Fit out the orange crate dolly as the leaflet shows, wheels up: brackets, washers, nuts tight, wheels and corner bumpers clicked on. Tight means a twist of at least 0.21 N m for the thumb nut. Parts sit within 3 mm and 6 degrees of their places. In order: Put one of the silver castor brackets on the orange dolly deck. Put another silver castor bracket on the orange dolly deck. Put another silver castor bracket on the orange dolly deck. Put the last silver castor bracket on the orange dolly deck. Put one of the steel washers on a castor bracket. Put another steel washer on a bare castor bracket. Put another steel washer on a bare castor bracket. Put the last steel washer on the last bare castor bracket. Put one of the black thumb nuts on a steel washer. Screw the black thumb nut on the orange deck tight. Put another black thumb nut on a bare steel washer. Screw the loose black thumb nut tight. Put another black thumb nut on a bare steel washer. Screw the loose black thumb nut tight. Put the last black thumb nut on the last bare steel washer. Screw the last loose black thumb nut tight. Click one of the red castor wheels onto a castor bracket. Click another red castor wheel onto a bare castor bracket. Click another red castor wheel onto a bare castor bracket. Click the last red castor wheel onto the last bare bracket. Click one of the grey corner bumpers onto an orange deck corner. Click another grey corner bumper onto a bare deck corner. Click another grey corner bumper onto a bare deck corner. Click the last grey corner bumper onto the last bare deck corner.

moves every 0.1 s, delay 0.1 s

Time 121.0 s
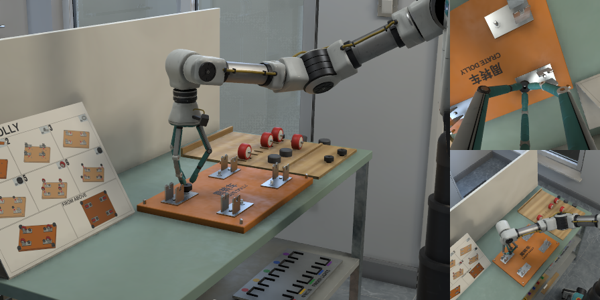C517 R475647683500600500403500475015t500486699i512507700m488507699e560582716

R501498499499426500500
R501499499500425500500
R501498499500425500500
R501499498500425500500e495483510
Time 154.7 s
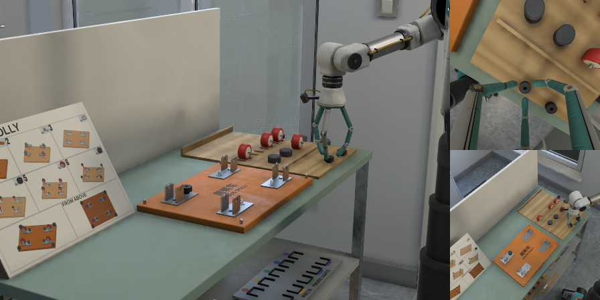C517 R577654766500600500540500592041t500473699i524513699m477514699e663556785

Rt500508500i493497500m507496500
Rt500511500i490495500m510494500
Rt500506500i495497500m505497500
Rt500503499i495497498m505497498
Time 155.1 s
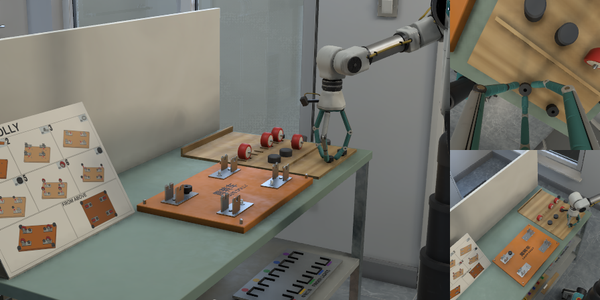C517 R576655766500600500540500592027t500481699i518510699m483510700e662557785

Rt500507497i490494496m510494496
Rt500510496i486492495m514492495
hold
R500497499500499500500
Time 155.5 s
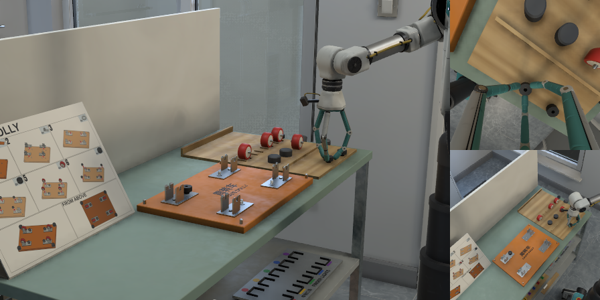C517 R576655766500600500540500592024t500483698i517510699m484509699e662556785

R500486498500498500500t500508498
R498475496500496500500
R494473492500488500500
R489478488500480500500e491494503
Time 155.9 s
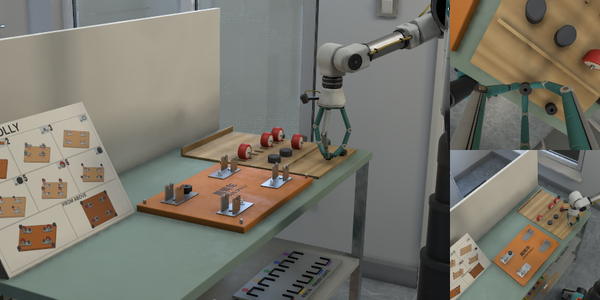C517 R576652766500600500538500592023t500483698i517509699m485509699e662553786

R484483485500473500500
R481487481500468500500
R475490475500457500500
R470491469500447500500
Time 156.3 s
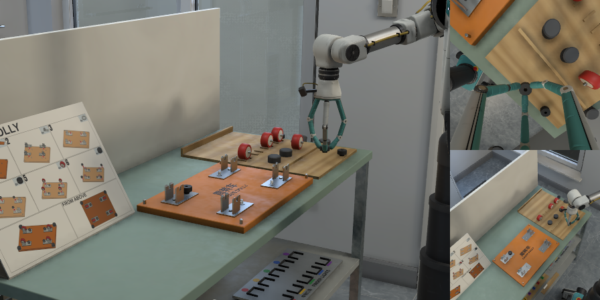C517 R572646762500600500514500599023t500483698i517509699m485509699e659555786

R465492466500439500500
R463492464500436500500
R463492464500435500500
R463492464500435500500
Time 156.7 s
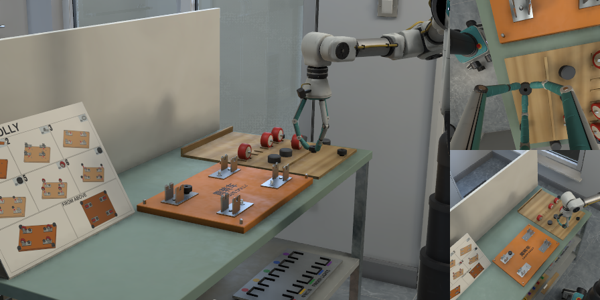C517 R562644752500600500454500589023t500483698i517509699m485509699e649572782

R464492464500435500500
R465492463500435501500
R467492462500435501500
R470492461500435501500m512494496
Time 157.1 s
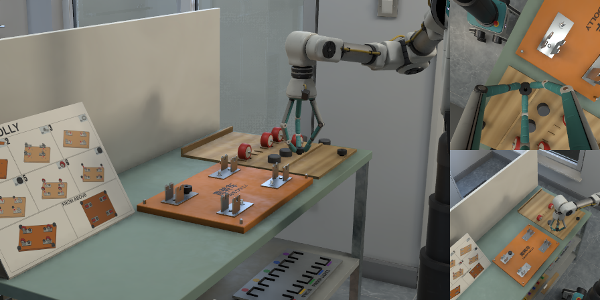C517 R551642741500600500407500537023t500483698i517509699m485509699e633581778

R472492460500434500500e457504490
R474493459500435500500e457499491
R475492458500435500500e458496491
R476492457500435500500e457487493
